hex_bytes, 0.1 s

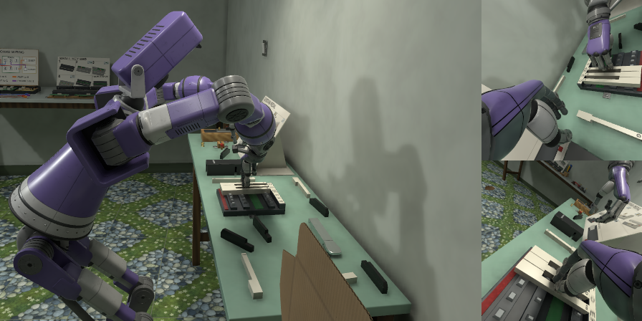R 45 527 1331, -1 100 0, -18 0 98, 0, tips 15 42 124, 24 51 125, 6 52 125, -10 41 66. L 19 443 1564, 0 100 0, -87 0 49, 27, tips 15 -26 124, 24 -68 125, 6 -68 125, -10 -40 66. Base. Camera 1415, 1 32 95, 100 -5 0

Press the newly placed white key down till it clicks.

7FC80481E8157FC801FFF7F97EA8087FE80D804800800800800800800800800800800800800B80800800800800800800800800800800800800800800800
